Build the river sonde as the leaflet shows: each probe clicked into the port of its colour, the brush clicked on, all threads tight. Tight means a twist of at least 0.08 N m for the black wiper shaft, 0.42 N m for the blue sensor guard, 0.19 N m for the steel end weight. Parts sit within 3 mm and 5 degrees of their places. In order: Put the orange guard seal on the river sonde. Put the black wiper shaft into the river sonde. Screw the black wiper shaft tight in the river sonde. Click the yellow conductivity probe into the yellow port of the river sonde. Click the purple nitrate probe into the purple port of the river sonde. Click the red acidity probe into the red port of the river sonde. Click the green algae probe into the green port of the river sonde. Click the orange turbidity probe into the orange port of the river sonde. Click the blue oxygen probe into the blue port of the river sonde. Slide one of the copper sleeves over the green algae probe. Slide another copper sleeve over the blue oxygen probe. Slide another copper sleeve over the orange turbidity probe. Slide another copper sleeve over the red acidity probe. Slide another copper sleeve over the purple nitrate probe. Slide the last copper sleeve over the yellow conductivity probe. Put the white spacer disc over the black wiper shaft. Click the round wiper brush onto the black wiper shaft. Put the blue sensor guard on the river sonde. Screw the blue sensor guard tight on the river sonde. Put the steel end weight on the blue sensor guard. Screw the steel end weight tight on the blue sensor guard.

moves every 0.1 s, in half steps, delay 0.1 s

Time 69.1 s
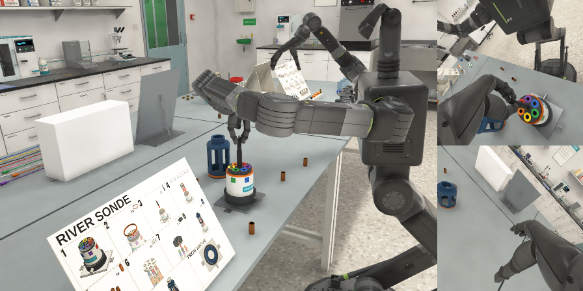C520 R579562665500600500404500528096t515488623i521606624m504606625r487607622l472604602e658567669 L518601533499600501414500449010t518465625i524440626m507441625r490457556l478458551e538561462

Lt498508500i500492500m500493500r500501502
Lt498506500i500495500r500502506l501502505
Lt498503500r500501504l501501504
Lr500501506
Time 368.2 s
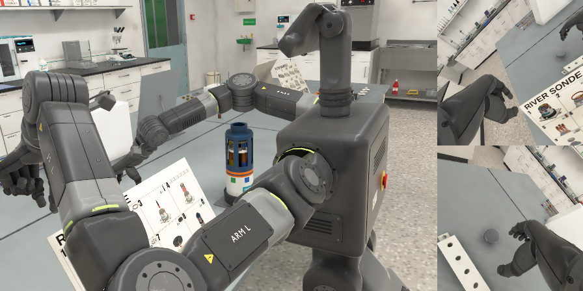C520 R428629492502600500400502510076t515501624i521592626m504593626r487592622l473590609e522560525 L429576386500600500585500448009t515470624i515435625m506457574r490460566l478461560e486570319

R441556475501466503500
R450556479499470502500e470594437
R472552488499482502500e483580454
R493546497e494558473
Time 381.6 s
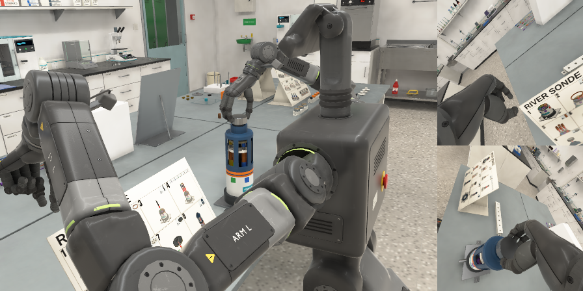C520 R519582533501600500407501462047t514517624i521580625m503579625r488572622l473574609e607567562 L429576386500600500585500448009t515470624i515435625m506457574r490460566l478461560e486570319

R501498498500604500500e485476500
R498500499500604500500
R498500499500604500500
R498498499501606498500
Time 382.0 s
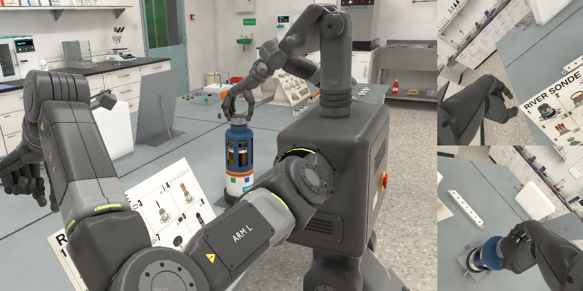C520 R519582533500600499406500534047t514517624i521580626m503579625r488572622l473574609e606563562 L429576386500600500585500448009t515470624i515435625m506457574r490460566l478461560e486570319

R498500499501604498500e411440495
R498500499501602498500e421412477
R498498499501604498500e433390463
R498500499501604498500e439382448
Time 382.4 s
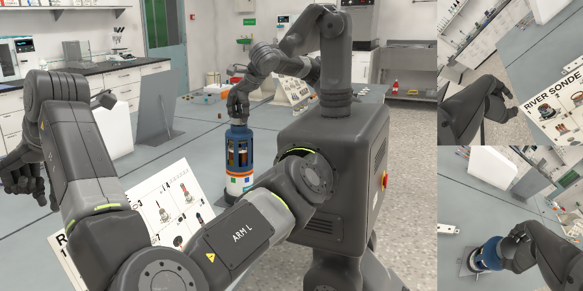C520 R519582533499600499454501589047t514517624i521580626m503579625r488572622l473574609e589551561 L429575386500600500585500448009t515470624i515435625m506457574r490460566l478461560e486570319

R500500500501606498500e445382435
R500500500499604497500e450388422
R500498500499598497500e456400418
R500498500501564498500e472436443
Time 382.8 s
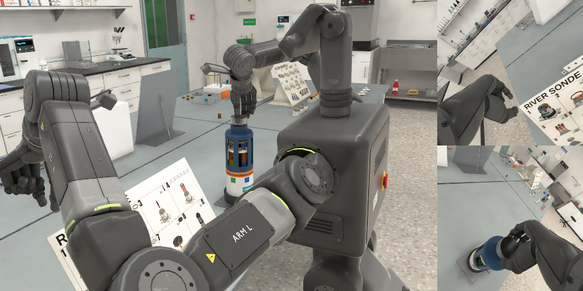C520 R518582533499600500526500597047t514517624i521580626m503579625r488572622l473574609e579527548 L429576386500600500585500448009t515470624i515435625m506457574r490460566l478461560e486570319

hold
hold
R502498501498500499500
R502502501t503521496i500485498m501492499
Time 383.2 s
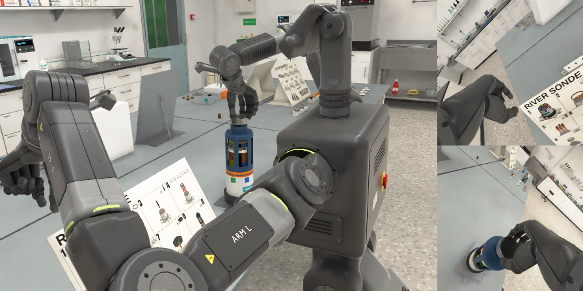C520 R518582533500600501552500585047t514517624i521580626m503579625r488572622l473574609e575520541 L429576386500600500585500448009t515470624i515435625m506457574r490460566l478461560e486570319

R501502503t501507499i500495499m500497499
R500502504500492500500t500499500i500501500m500501500r500501500l500501500
R500502504500456500500i500501500m500501500r500502500l500502500
R501502503498416499500t500499500i500502500m500502500r500503500l500503500e556518526
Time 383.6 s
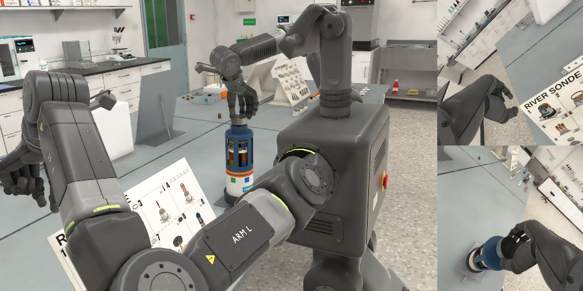C520 R518582533500600500548500588050t515515624i521581625m503580625r488572622l473574609e575520542 L429576386500600500585500448009t515470624i515435625m506457574r490460566l478461560e486570319

R504500502498394499500t500498500i500502500m500502500r500503500l500503500
R504498502500390500500t499494500i500505500m500505500r500507500l500507500
R504498502499392502500t500492500i500505500m500505500r500511500l501509500e592562544
R502500501499390502500t500495500i500502500m501503500
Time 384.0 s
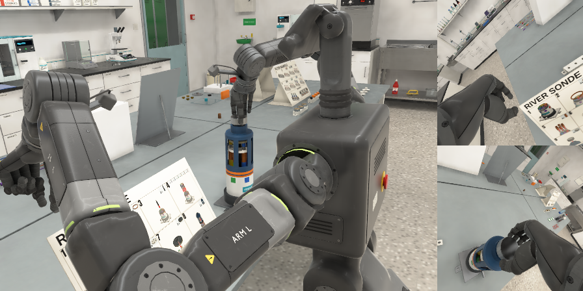C520 R518582533501600500476500597058t514511624i521585626m503584626r488578622l472580609e589526549 L429576386500600500585500448009t515470624i515435625m506457574r490460566l478461560e486570319

R502498501499390502500i500499500
R502500501500390500500l499503500e580588525
R501500503500392500500
R501500503499396502500
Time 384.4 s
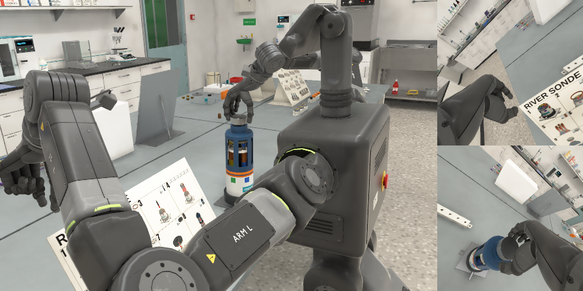C520 R519582533501600500414501552063t515508624i521585626m504586626r488586622l473587609e607543556 L429576386500600500585500448009t515470624i515435625m506457574r490460566l478461560e486570319

R501500503499396502500
R501500503497396501500
R499498502498394499500e493512506
R499498502498394499500
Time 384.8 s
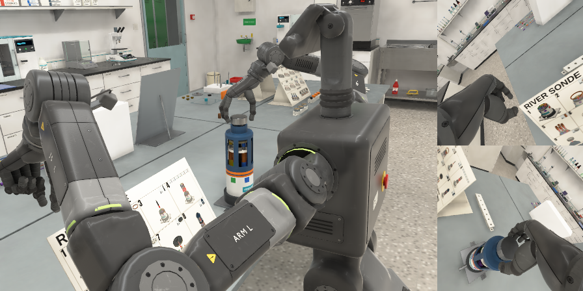C520 R519582533500600500402500481063t515508624i521585626m504586626r488586622l472588609e614555558 L429575386500600500585500448009t515470624i515435625m506457574r490460566l478461560e486570319

R499500502500392500500
R499500502500392500500
R499500502499390502500e423480508
R499500502498390499500
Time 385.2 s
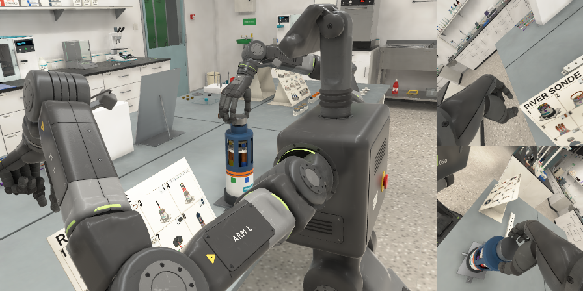C520 R519582533500600500443500418063t515508624i521585626m504586626r488586622l472588609e605554560 L429575386500600500585500448009t515470624i515435625m506457574r490460566l478461560e486570319

R499500502500388500500e405474499
R500500500500390500500
R500500500500392500500
R501500503501390498500e409486485
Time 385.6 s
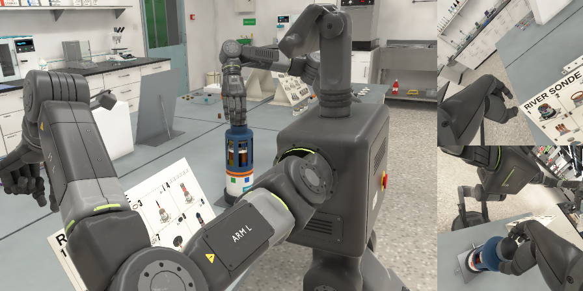C520 R519582533499600499518499402063t515508624i521585626m504586626r488586622l472588609e588550560 L429576386500600500585500448009t515470624i515435625m506457574r490460566l478461560e486570319

R501498503503422499500
R502498501503464499500
hold
hold
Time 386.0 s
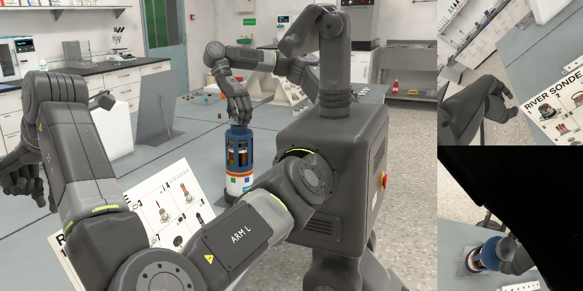C520 R518582533500600499559500420063t515508624i521585626m504586626r488586622l472588609e575548558 L429576386500600500585500448009t515470624i515435625m506457574r490460566l478461560e486570319

hold
hold
Rt500504500i500497500m500496500r500496500l500497500
Rt500510500i500491500m500490500r500491500l500491500
Rt501503500i500499500m500499500r500495500l500495500
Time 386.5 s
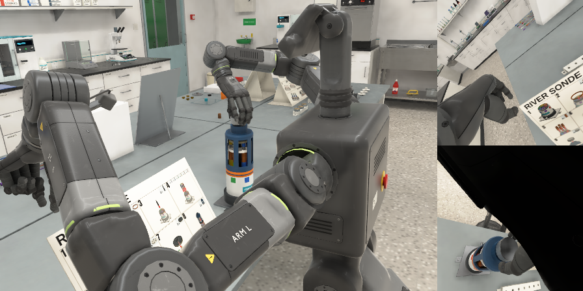C520 R519582533500600500559500419062t515508624i521585626m504585626r488585622l472587609e575548558 L429576386500600500585500448009t515470624i515435625m506457574r490460566l478461560e486570319

R501500503500508500500t501512499i500494499m500497499r500495500l500495500
R502500501500544500500t502522497i500490499m500496499
R504498502500584500500t502529494i500486498m500492498
R504498500499606502500i499486498e590508512
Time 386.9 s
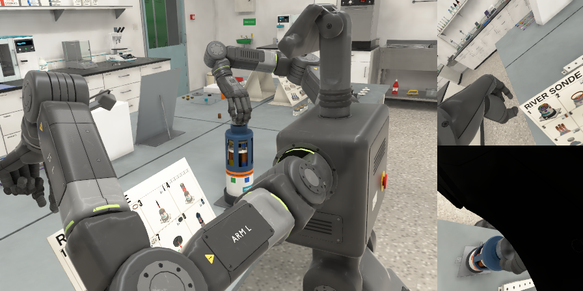C520 R518582533500600500549500413049t515515624i521579625m504579625r488578622l472579610e577548559 L429576386500600500585500448009t515470624i515435625m506457574r490460566l478461560e486570319

R505498498499612502500t503529493i499483497m500491498r500496500l500496500
R503498497499610502500
R503498497500610500500t505528493e597516498
R502498496500612500500
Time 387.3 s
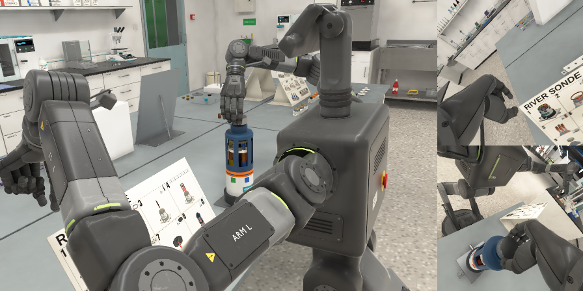C520 R519582533500600500476500403047t513517624i521579625m504579625r488574622l472576610e595551561 L429576386500600500585500448009t515470624i515435625m506457574r490460566l478461560e486570319

R502498496499610502500
R501498498499608502500
R499498497499608502500
R499498497502606501500e530496491
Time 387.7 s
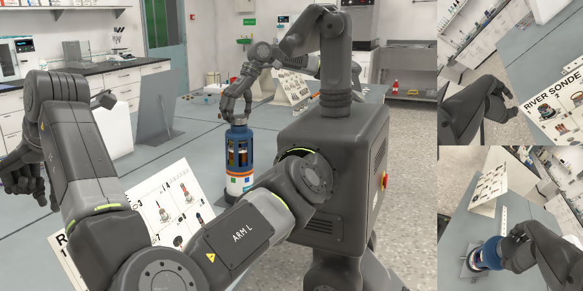C520 R519583533501600500415501448047t514517624i521579625m504579625r488573622l472575610e611555559 L429576386500600500585500448009t515470624i515435625m506457574r490460566l478461560e486570319

R499498497502606501500t504527494m500492499
R497498497502606501500e491458492
R496498498499606502500
R498498499500608500500t504525495i499484498
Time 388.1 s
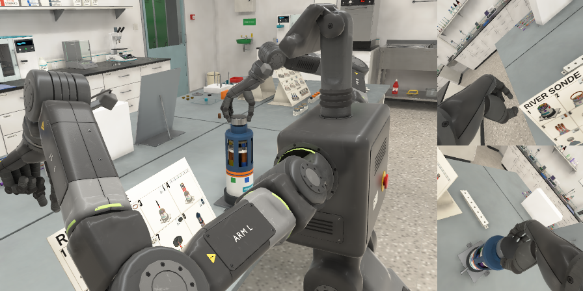C520 R519583533501600500402501520047t514517624i521579625m503579625r488573622l472575610e614552557 L429575386500600500585500448009t515470624i515435625m506457574r490460566l478461560e486570319

R496498500500608500500t504524495i499485498
R496498500503610499500t504523495m501492498
R497498501503612499500m501493499
R497498501501612498500i499486498e403420457
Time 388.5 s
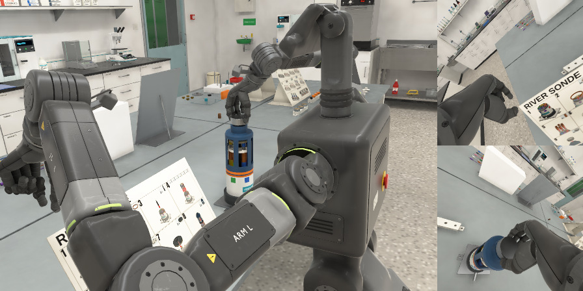C520 R519583533500600499444501583048t514517624i521579625m503579625r488573622l472575610e601537554 L429575386500600500585500448009t515470624i515435625m506457574r490460566l478461560e486570319

R497498503500612500500t503524495i499485498
R498498504502610501500t503525494e414446452
R498498504503610499500m500492498
R498498504501582498500
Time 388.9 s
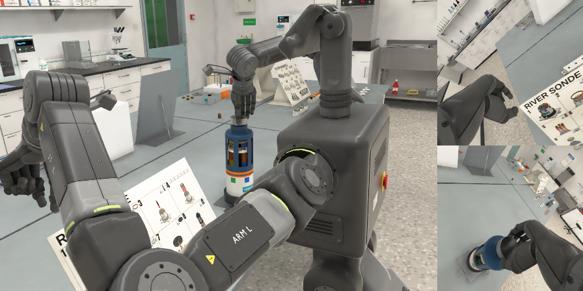C520 R519583533499600499518501598048t514517624i521579625m504579626r488573622l472575610e582523546 L429576386500600500585500448009t515470624i515435625m506457574r490460566l478461560e486570319

hold
R502498505500510500500
hold
hold
